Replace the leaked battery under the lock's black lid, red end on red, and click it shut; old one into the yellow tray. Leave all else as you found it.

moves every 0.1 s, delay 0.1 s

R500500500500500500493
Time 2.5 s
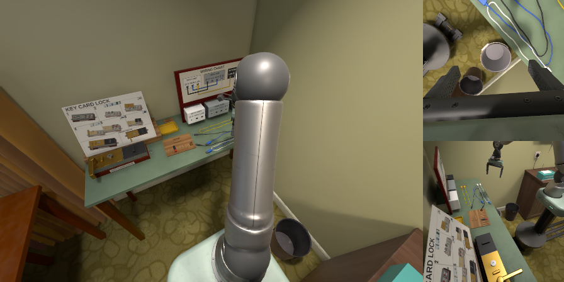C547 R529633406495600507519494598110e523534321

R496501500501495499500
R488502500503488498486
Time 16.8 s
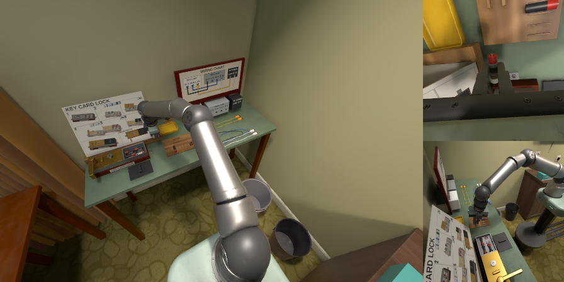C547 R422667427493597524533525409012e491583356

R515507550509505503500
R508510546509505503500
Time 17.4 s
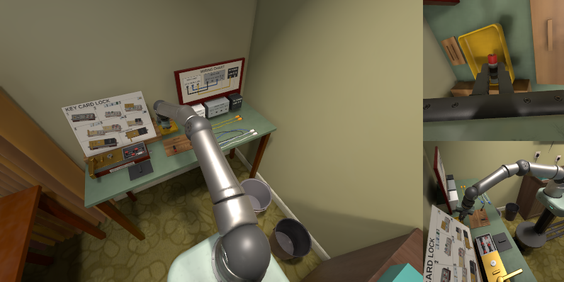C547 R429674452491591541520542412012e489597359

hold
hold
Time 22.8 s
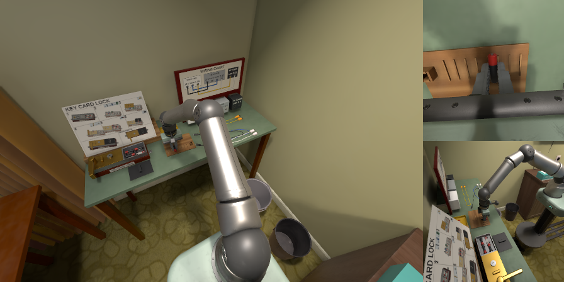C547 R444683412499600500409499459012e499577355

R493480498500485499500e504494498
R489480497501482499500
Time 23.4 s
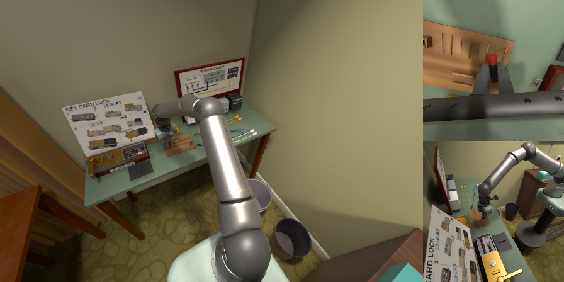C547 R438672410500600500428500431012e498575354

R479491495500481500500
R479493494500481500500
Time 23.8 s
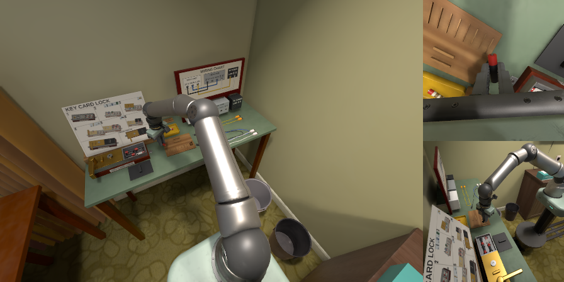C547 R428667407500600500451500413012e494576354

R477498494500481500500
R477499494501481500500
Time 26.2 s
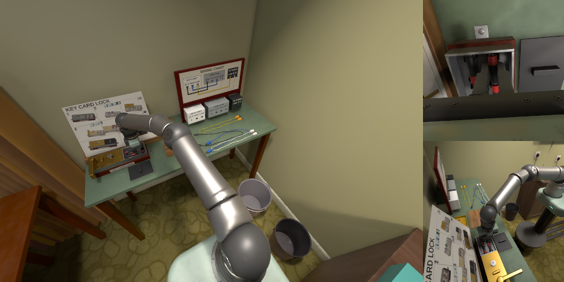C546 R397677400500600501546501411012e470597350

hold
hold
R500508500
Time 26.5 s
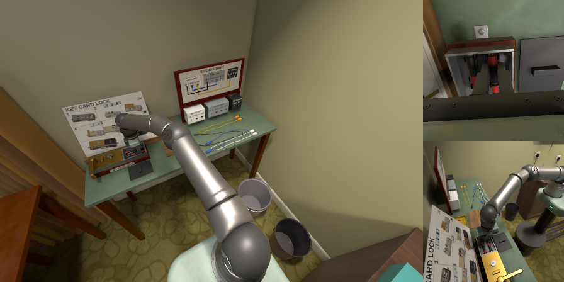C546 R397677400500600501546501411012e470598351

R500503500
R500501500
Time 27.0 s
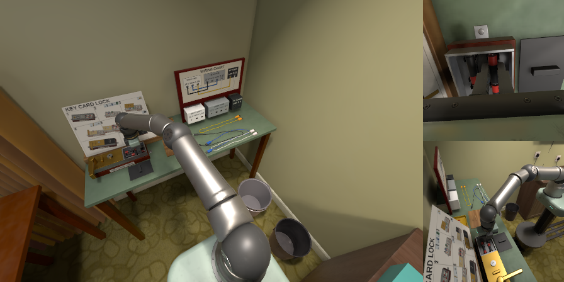C547 R398677399500600500546500411012e471597350

R500499500500500500510
R500499500500500500508
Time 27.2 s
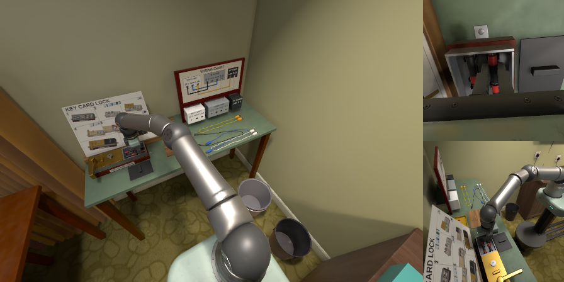C547 R398677399500600500546500411012e471597350

hold
R500500500
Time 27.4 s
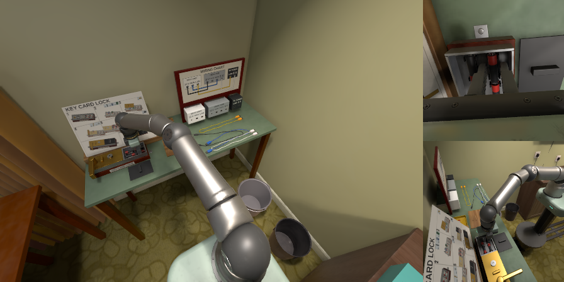C547 R398676399500600500546500411020e471597350

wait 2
R500495500
R500489500500501501500
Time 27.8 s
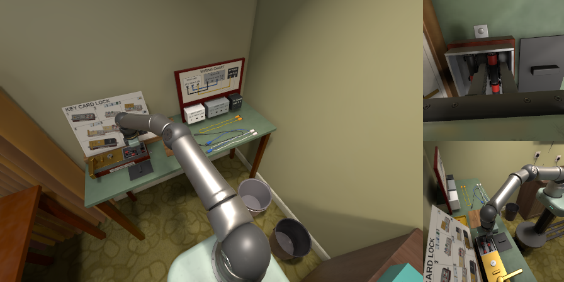C547 R398676399500600500546500411020e471597350

R500486499500503501500
R500486498501506502500
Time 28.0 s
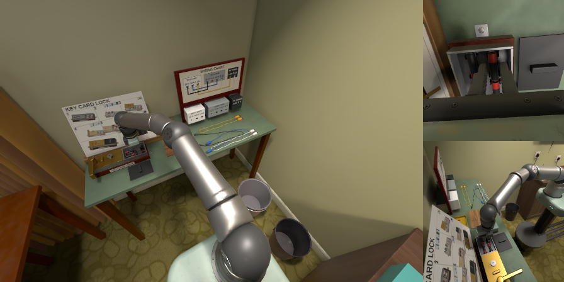C547 R398674399499600501546501411020e471595350

R500487496501511503500
R502487494501515504500
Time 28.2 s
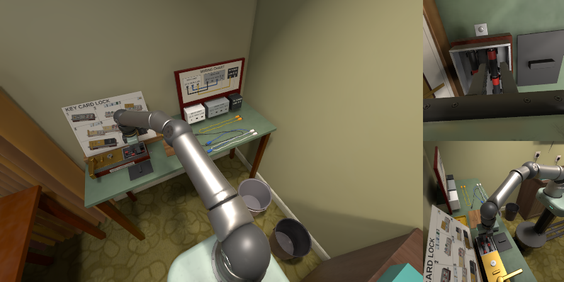C547 R397671399498600501542502409020e473592350

R502490491502517505500
R502493488502517506500e517476501
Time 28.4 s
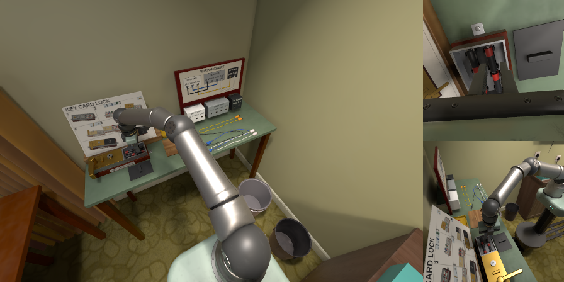C547 R398668398495600503531504405020e475588350

R502495487501517506500e516479500
R502497488501517505510
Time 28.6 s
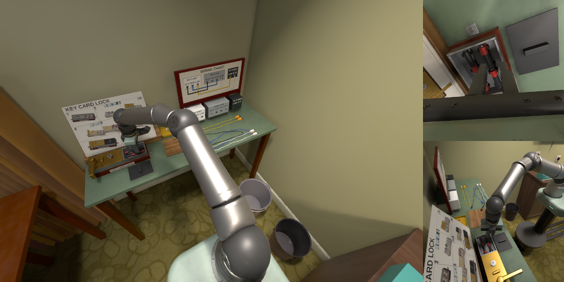C547 R398666395491599505518507402020e479582350

R503499487501518505500
R503500486501518506500
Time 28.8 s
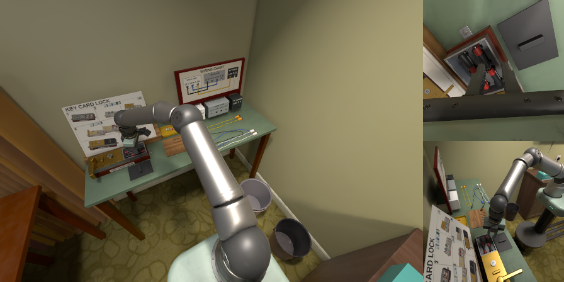C547 R399666392488599508504508400030e482577349

R503499487501517505500
R502499487501517505500
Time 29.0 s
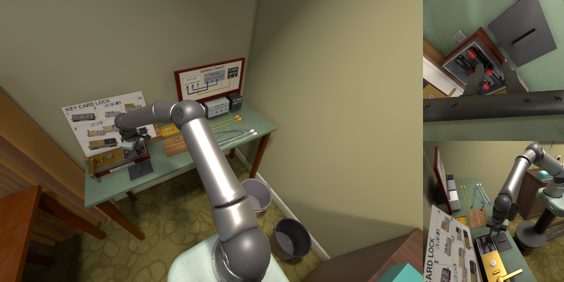C547 R399666389485598511490509401030e484572348

R503500487502517505500
R504500487502517505500
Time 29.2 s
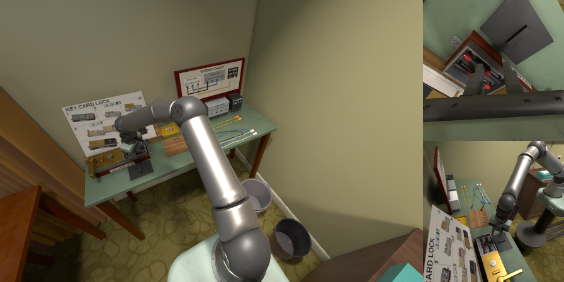C547 R400665386483598514476509403030e484568345

R503500487501517505500
R503501488501517505500
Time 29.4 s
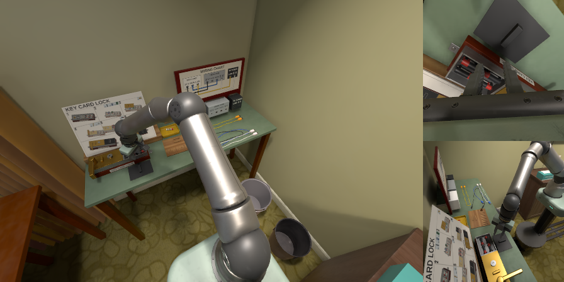C547 R401665383481597518463510408030e484563342

R503502487502517505500e494485484
R503504487502518505500e492486483
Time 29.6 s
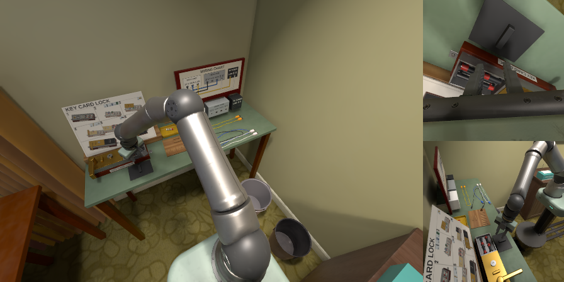C547 R401666381480596521451509413030e483559339

R503506489501518506500e488487481
R503507489501517506500
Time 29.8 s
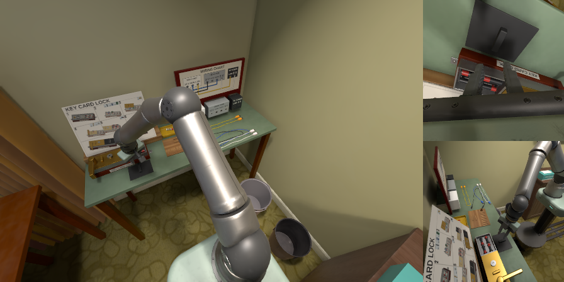C547 R402666378479594526439508421030e481556335

R503508491501517505500
R502510492502518505500
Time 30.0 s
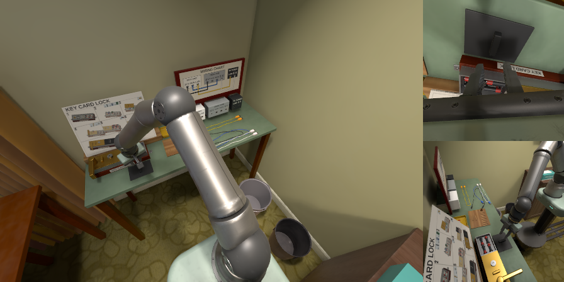C547 R403668375478593529429505430030e478554330

R502511493502518505500
R502509494501516505500
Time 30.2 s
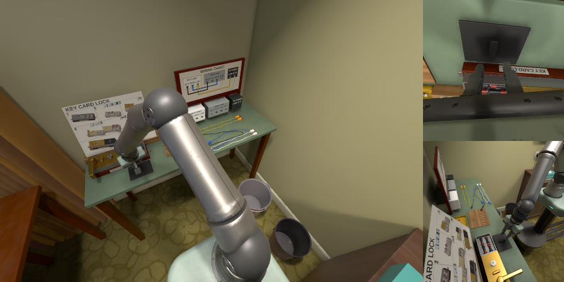C547 R403671373479592534418503443030e470552322

R502505498501510503500
hold
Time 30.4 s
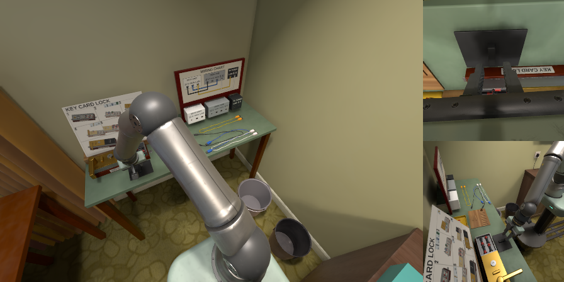C547 R404672372480591537413500451030e468552320

hold
hold
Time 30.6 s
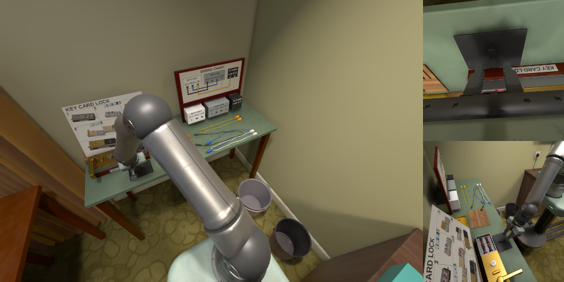C547 R404673372480590538411500454030e467552319

R498507501
R498514503
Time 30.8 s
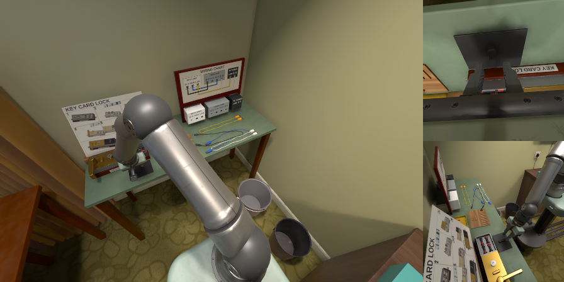C547 R404673372480590538411500454030e467552319

R498519505
R498519506
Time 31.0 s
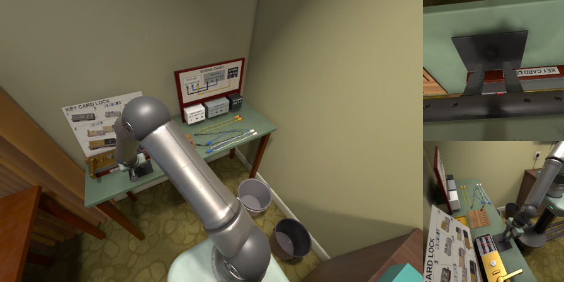C547 R404676373480590538411500454030e465554319

R497516505
R498510503
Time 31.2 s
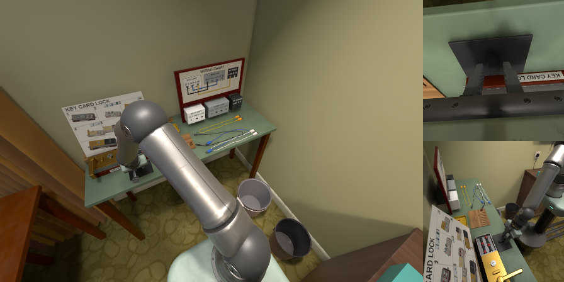C547 R403680374480590538411500454030e463557320

R499504501
R500501500
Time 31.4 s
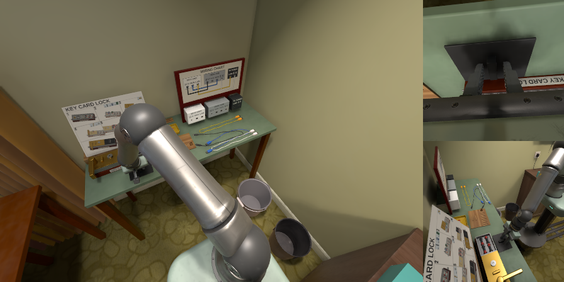C547 R403683375480590538411500454030e461559321

hold
R500500500500500500470
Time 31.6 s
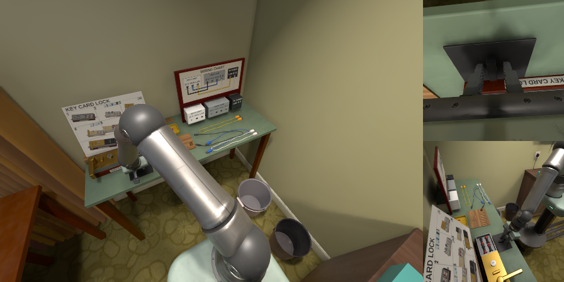C547 R403683375480590538411500454030e461559321

hold
hold
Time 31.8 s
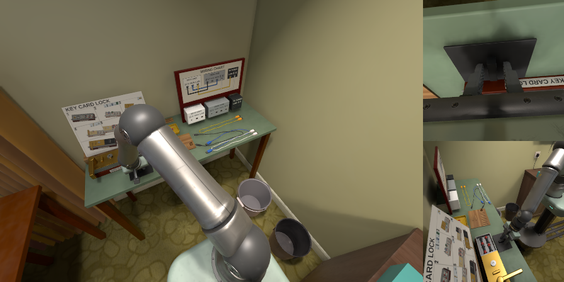C547 R403683375480590538411500454013e461559321

hold
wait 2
R500494500
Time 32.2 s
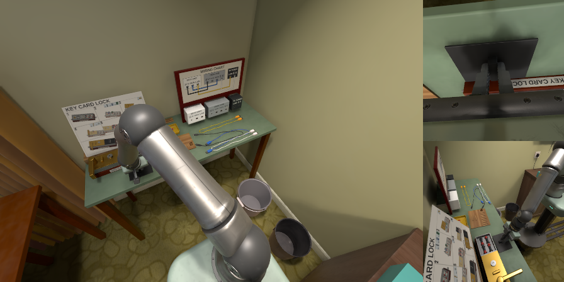C547 R403683375480590538411500454012e461559321

R500486500
R500475500
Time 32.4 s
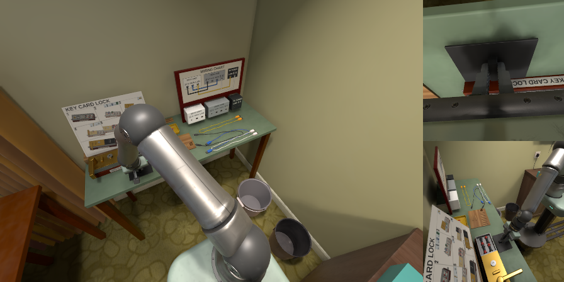C547 R403682375480590538411500454012e462559321

R499467502
R496462510e525487510
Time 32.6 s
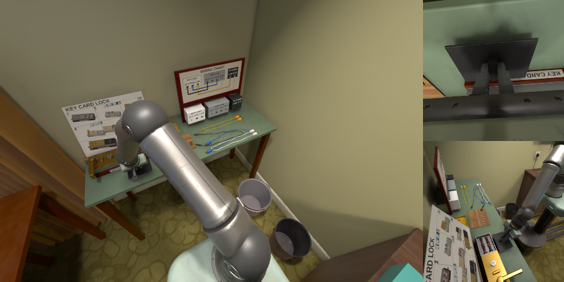C547 R403677375480590538411500454012e465556321

R490463520e522495516
R483476533
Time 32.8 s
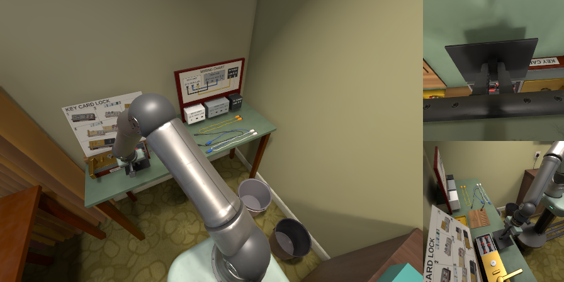C547 R402668377480590538411500454012e470552322

R478493541
R478503543500500500500
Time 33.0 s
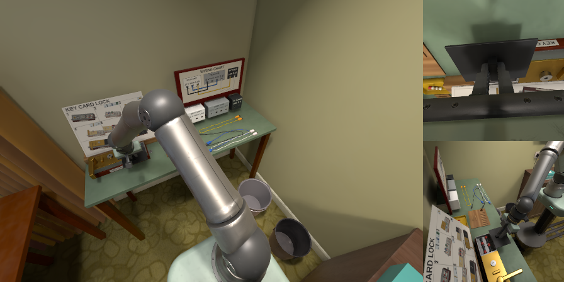C546 R398662384480590538411500454012e472554327

R481505537
R487509523
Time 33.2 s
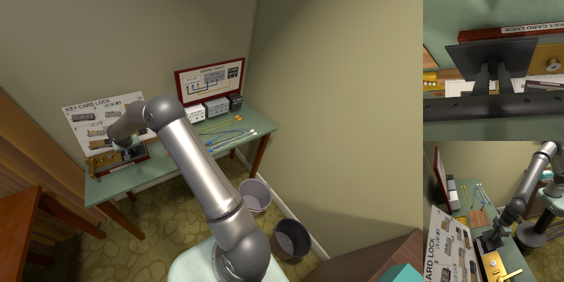C547 R393663393481591537411500454012e471562333

R494512511
R498508503
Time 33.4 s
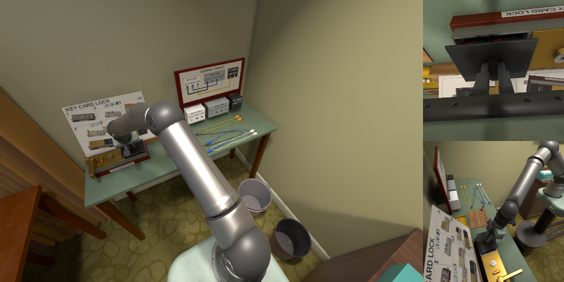C547 R390665399481591537411500454012e469568336

hold
hold
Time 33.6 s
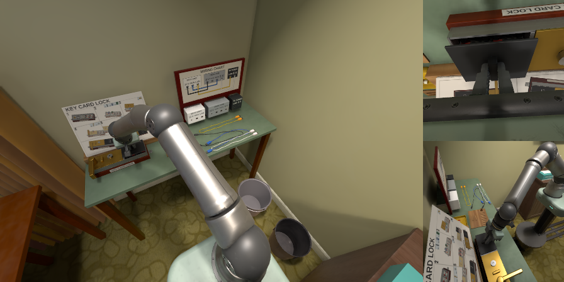C547 R390667400480591538411500454012e468569336

R500500500
hold
R500504500
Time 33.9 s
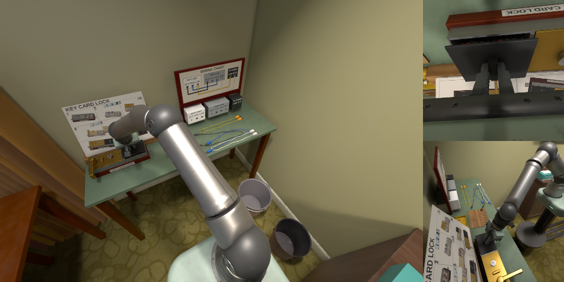C547 R390667400480590538411500454012e468569336

R501509499
R501510499
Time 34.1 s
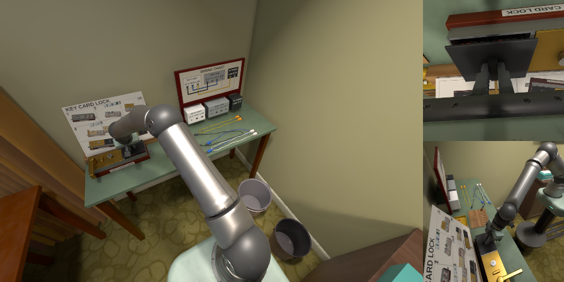C547 R390668400480590538411500454012e468570336

R500509500
R499509500
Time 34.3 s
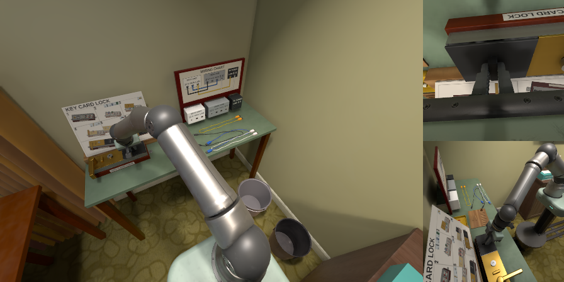C547 R390670400480590538411500454012e467571337

R500511500
R500515500
